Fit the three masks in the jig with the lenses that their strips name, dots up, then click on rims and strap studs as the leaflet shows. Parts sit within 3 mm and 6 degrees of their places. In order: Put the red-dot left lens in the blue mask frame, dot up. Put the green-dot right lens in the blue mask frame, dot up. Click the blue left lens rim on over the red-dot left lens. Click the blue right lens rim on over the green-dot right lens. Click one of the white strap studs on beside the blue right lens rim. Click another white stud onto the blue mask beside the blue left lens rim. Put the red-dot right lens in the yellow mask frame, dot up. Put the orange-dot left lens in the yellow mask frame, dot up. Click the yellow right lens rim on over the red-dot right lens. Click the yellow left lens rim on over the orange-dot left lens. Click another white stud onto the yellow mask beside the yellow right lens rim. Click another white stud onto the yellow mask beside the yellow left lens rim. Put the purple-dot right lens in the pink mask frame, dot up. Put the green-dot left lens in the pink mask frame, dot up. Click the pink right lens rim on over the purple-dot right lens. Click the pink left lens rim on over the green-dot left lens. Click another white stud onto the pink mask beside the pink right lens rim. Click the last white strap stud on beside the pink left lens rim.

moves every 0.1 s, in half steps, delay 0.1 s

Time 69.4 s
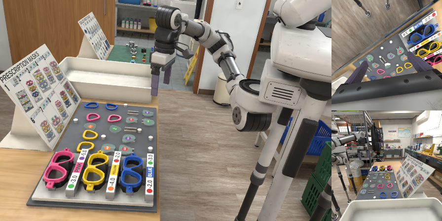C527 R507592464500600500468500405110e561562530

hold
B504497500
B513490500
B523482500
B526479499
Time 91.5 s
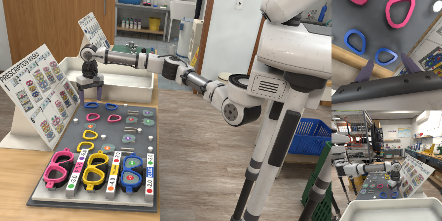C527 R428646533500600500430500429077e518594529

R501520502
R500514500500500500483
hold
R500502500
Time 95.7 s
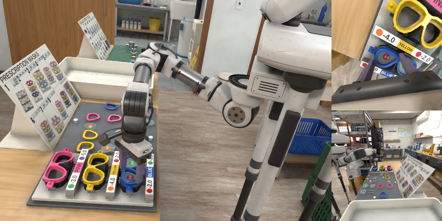C527 R491639408500600499431501572068e500574498

R500524500
R500526500
hold
R498508501
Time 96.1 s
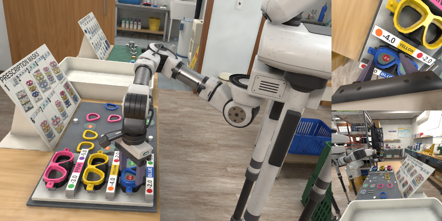C527 R491640408500600499431500572069e499575497

R498496501
R498492501
R500490500
hold
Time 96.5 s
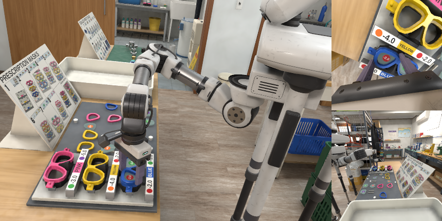C527 R491640408501600499431501572069e500574498

hold
hold
hold
R500498500
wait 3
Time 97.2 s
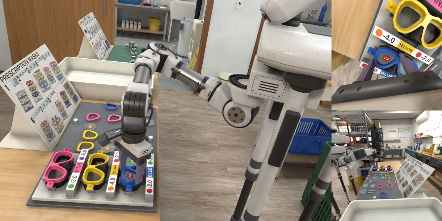C527 R491639408500600499431501572069e500574498

R500504500502502499500
R500510500502502499510
R500510500500502500506
hold
hold
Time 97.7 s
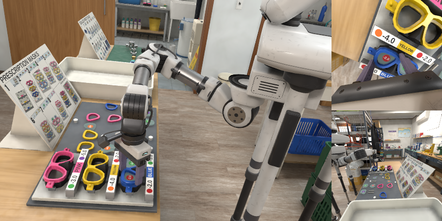C527 R491640408501600500432501573069e499574497

R500498500
R499482503
R496464512
R484460550500502500500
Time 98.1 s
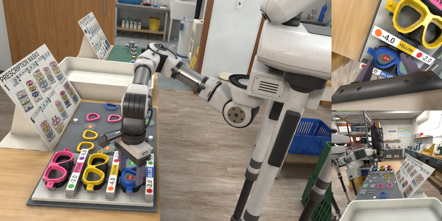C527 R491639408500600500432501573075e500574498

R472470590500508500495
R466484620500516500500
R463494630500524500489
R461500632502532499500
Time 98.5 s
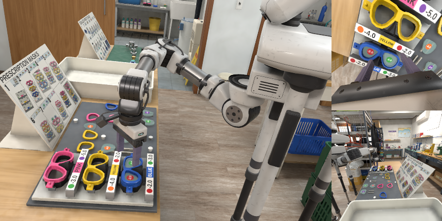C527 R486633423500600499436501577075e508572511

R460502635502538499500
R460506635502540499500e573514574
R460510635500542500500
R461514632500542500500
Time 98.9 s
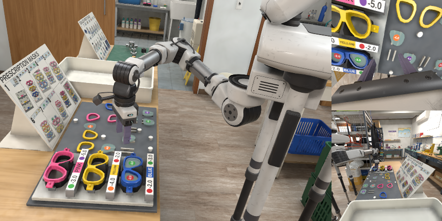C527 R478633450500600499457501590064e523574528

R461516632502542499500
R461516632502542499500
R461514632502542499500
R462514634501542502500
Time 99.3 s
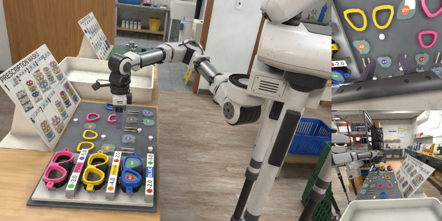C527 R470636477501600499485501599064e536577538

R461516632501542502500
R461516632502538499500
R461516630502534499500
R461516632502526499500
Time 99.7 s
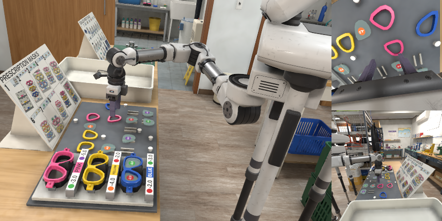C527 R461639507501600499517500599064e544580543

R464518627501516502500
R470524604500508500500
R477530574
R485524537
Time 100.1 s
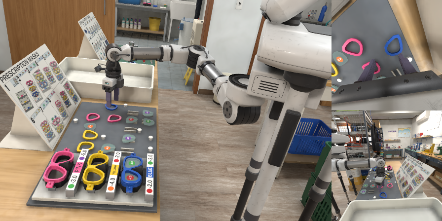C527 R454643530501600499528501596064e543584543

R494516513
hold
hold
hold
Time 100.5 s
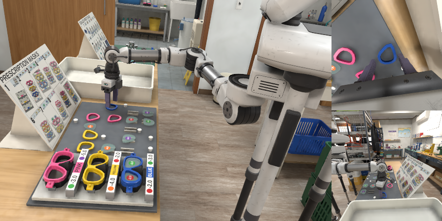C527 R453646534501600499527501596064e542585543

R500500500
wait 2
R500512500
R501524502501498502500
R503524501
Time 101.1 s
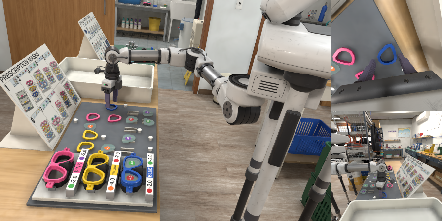C527 R453648534500600500527500596064e542586544

R501514502500500500483
R500504500500500500500
R499502498
hold
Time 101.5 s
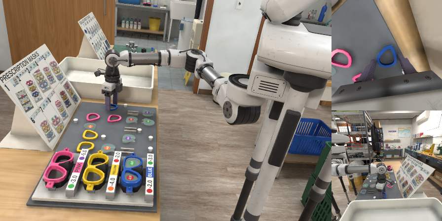C527 R453650534500600500526500596064e542587544

hold
hold
R500496500
R502476495
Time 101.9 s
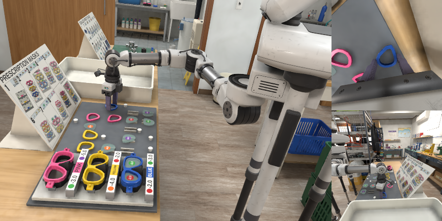C527 R453650534500600500526500596056e543587544

R507456483500498500500
R517450445500490500500
R530460409500478500500
R538472385500460500500e511484500
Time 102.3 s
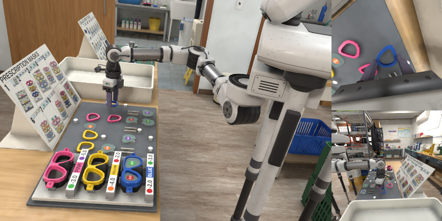C527 R456642524499600500519500598056e545582544

R542480377500444500500e504496501
R543486375499430498500e495498498
R542486373499422498500
R542486373499420498500
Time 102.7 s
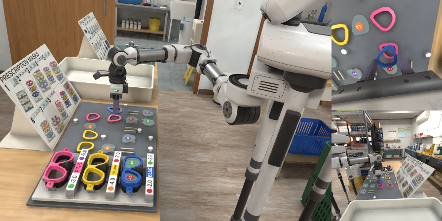C527 R464639502500600500481499598056e545581544

R542486373500418500500
R543486375498418501500
R542486373497418499500
R542486373499418498500
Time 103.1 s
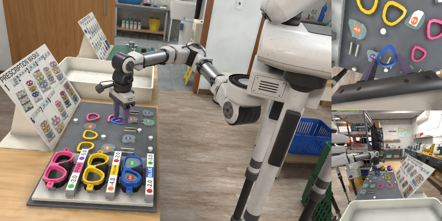C527 R473636477499600500431499572056e539580541

R542486373500420500500
R542488373500426500500
R543490375500434500500
R543496375499450498500
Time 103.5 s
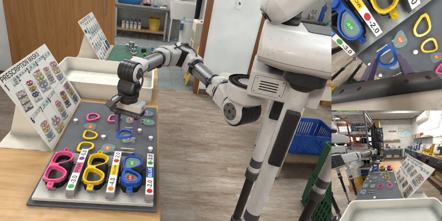C527 R482633451499600500403499526056e526579532

R543500379497466499500
R535508399498482501500
R525514426
R513516459
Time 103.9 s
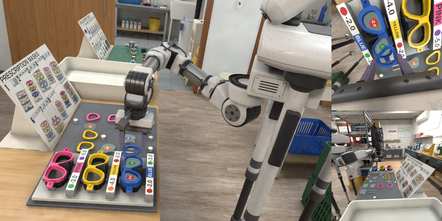C527 R490634429499600500400499505056e512577518

R505514485
hold
hold
hold
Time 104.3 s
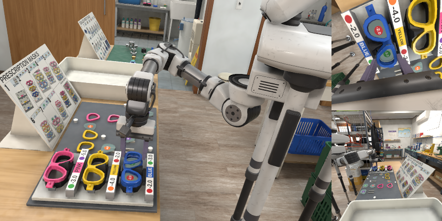C527 R491636426499600500400499505056e508577515

R499508498499500498500
R499518498
R500522500
R500518500
R500518500e496514499
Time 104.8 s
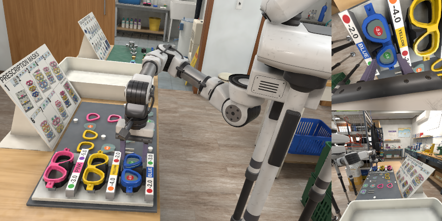C527 R491639425500600499400500505056e508579515

R500522500e496516499
R500526500
hold
R500508500
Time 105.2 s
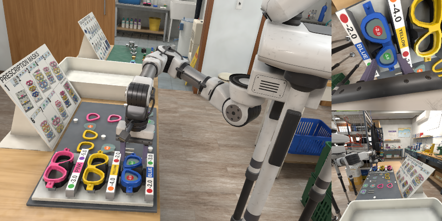C527 R491640426500600499400500505056e508580515

R500494500
R500492500
R500490500
hold
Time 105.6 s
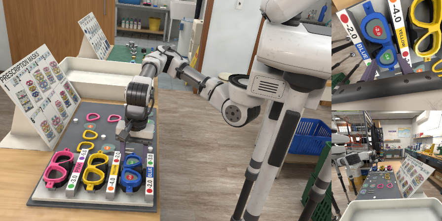C527 R491639426500600499400500505056e508580515

hold
hold
R500498500
hold
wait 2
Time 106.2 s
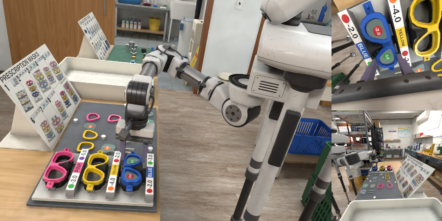C527 R491639426500600499400500505056e508579515

R500504500
R500510500500498500510
R500508500500498500506
hold
R500500500
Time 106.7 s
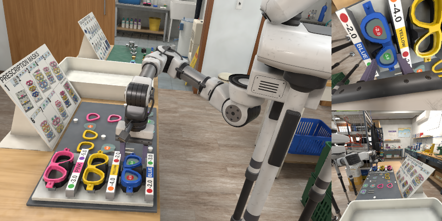C527 R491640426500600500400500504056e508580515

hold
hold
R500498500
R501484502
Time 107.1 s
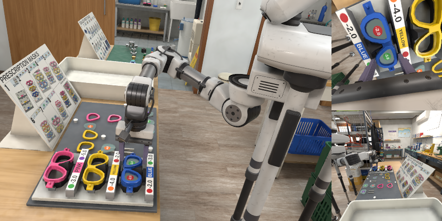C527 R491640426500600499400500504062e508580515

R503470508
R515464537500498500500
R529468572500496500482
R540480603500494500500
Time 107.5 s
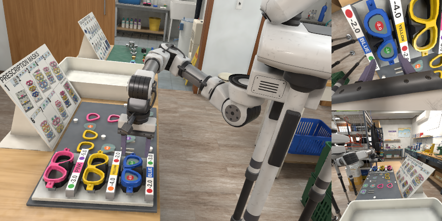C527 R493634430500600499400500503062e510578517

R544498614500490500464
R543522612500490500500
R539544599502492499500
R526560563e561550547
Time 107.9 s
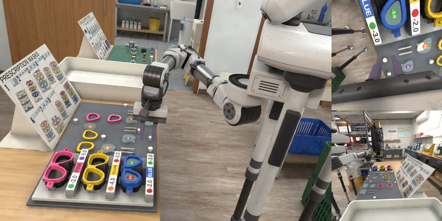C527 R501635452499600499400499497026e529582536

R512564530
R503548508
R501526502
hold
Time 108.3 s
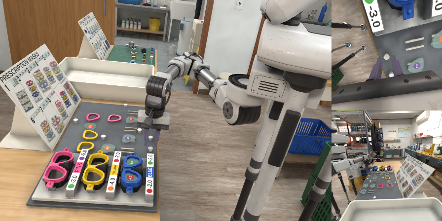C527 R504646458500600500400500496026e538590542

hold
hold
R500510500
R500520500
R499520498499498498500
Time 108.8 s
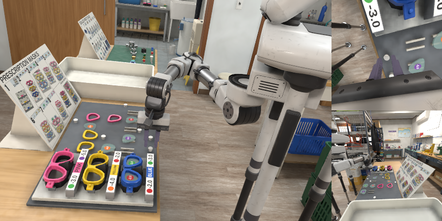C527 R504647458500600500400500496026e537591542

R499512498499498498483
R500506500500500500500
hold
hold
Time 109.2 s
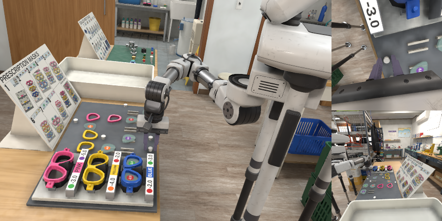C527 R504650458501600499400501495026e537592542

hold
hold
R500496500
R497476499
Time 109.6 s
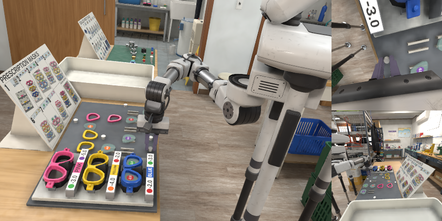C527 R504650458500600500400500496017e537592542

R494452494
R483430474
R470422449
R453438421
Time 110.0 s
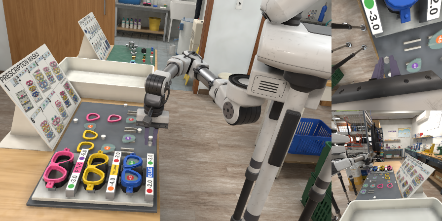C527 R502642456500600500400500496017e535588540

R444464407
R449494416
R463512437
R480518467
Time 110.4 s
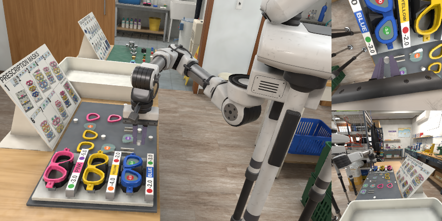C527 R493633440501600500400501496017e518580526

R492514488
hold
hold
hold
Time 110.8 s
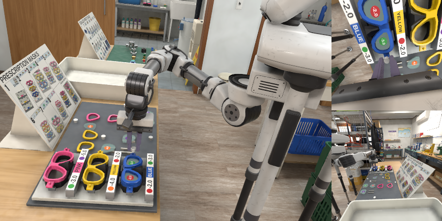C527 R490636435500600500400500496017e514581522

R500506500
R499512498
R499516498
R499518498
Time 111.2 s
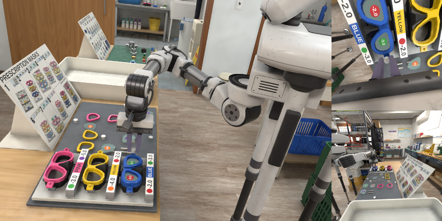C527 R490638435500600500400500496017e514581522

R499520498
R499522498
R499520498
hold
